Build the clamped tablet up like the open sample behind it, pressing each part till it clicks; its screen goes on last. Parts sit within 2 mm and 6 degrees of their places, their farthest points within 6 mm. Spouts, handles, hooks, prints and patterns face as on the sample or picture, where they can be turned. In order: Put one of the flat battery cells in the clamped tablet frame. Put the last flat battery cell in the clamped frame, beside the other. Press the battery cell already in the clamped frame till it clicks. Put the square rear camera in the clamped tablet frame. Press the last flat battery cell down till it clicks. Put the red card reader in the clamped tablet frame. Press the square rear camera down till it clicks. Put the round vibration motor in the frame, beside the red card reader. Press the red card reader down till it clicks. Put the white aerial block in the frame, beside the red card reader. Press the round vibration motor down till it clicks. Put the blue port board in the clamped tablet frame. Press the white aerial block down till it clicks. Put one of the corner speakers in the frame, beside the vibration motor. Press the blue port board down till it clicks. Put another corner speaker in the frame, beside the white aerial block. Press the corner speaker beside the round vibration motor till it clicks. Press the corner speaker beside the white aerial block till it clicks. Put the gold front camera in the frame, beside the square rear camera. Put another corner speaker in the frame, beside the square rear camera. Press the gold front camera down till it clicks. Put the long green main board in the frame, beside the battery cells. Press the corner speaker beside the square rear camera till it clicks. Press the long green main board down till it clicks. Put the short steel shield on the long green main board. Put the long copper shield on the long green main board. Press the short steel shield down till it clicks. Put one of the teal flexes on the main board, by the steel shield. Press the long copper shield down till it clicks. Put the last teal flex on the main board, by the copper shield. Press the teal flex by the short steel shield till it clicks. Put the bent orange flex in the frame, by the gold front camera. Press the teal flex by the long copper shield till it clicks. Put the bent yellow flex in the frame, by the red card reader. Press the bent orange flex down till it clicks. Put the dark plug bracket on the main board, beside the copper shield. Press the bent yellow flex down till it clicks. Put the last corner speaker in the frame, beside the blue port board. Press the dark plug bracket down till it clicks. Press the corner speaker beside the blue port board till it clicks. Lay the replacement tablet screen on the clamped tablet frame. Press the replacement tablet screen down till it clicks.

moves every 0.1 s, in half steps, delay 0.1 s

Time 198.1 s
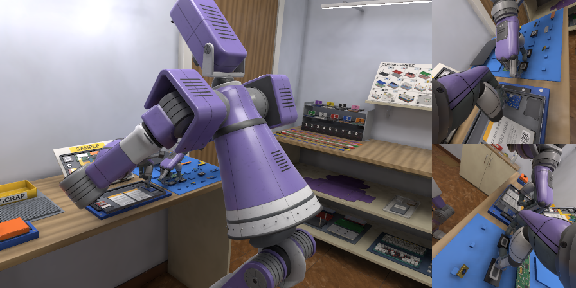C515 R459629555500600500433500426020t516523606i517571608m506544574r490540566e541559594 L439623536500600500504500400000t521456580i517452625m507457574r490460566e418586440

Rt500502500i500495500 Li500499500
Rt500499500i500499500
Rt500502499i500498499m500500498r500500499
R500500500m500500497r500500497 Li500498501
R500496500t500504499i501497499m500500497 L500504500i500498501
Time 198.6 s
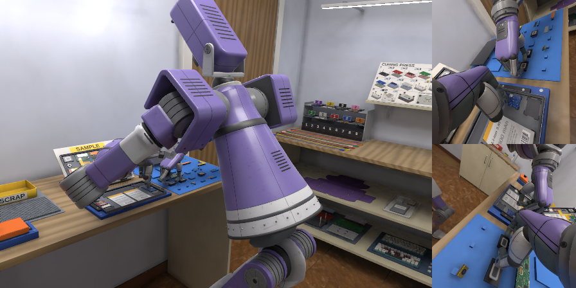C515 R459629555500600500433500426018t517523606i517567608m507544574r490540566e541558594 L439623536500600500504500400000t521456580i518455624m507457574r490460566e418586440

R500492500m500500497r500500497 L500508500
R500488500m500500497r500500497 L501514499
R500484500m500500497 L500518497i499498501
R500482500t500502499m500500497r500501498 L500524497i499497501
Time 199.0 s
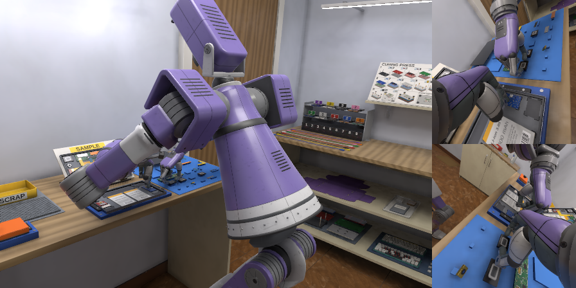C515 R459627555500600500433500426017t517524607i518568608m507544570r490540562e541558594 L439624536500600501504501400000t521456580i518455624m507457574r490460566e418586440

R500482500 L502526496i499496501
R499484501 L500528494i499496501
R497486500 L500530494
Li498492503
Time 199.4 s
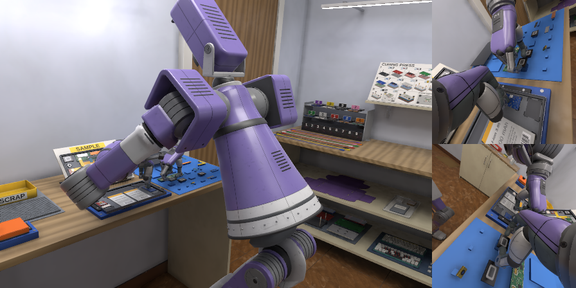C515 R460624555500600500433500426017t517524607i518568608m507544567r490541560e542556594 L439624536500600502504502400000t521457580i518457623m507457574r490460566e419586440

Li498490503
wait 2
Li498489504
Li498488504
R497500503
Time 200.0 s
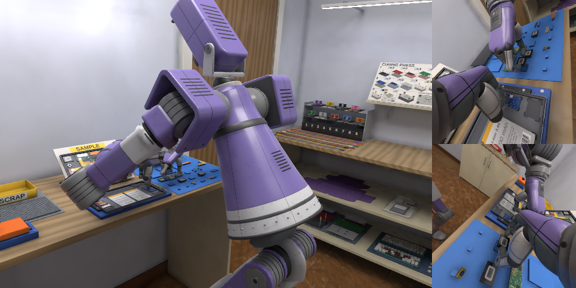C515 R460623554500600500433500426017t517524607i518568608m507544567r490541560e542556594 L439624536500600502504502400000t521457581i518457623m507457574r490460566e419586440

Li497487504
hold
Li497486504
Li497485504
L500528492i497484504
